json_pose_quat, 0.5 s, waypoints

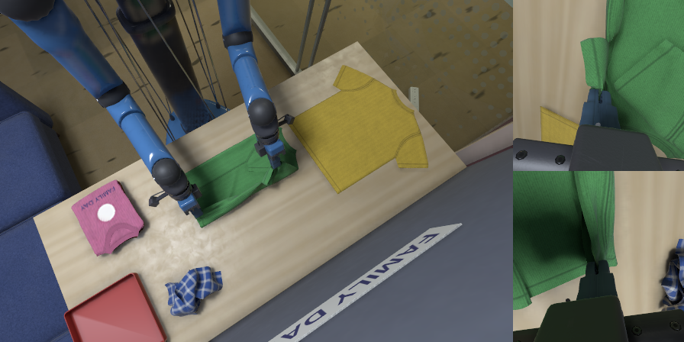R 483 -185 49, 41 0 -91, 91 0 41, 3. L 484 117 99, 40 0 -92, -92 0 -40, 3. Base. Camera 708 -89 993, -25 15 -96, 52 85 0
{"right": {"position": [0.483, -0.185, 0.049], "rotation": [0.150, 0.693, 0.690, 0.148], "gripper": 0.003}, "left": {"position": [0.484, 0.117, 0.099], "rotation": [0.146, -0.691, 0.693, -0.146], "gripper": 0.003}, "base": [0.000, 0.000, 0.000]}

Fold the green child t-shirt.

{"right": {"position": [0.458, -0.186, 0.051], "rotation": [0.194, 0.682, 0.678, 0.193], "gripper": 0.005}, "left": {"position": [0.433, 0.118, 0.092], "rotation": [0.190, -0.680, 0.682, -0.192], "gripper": 0.005}}
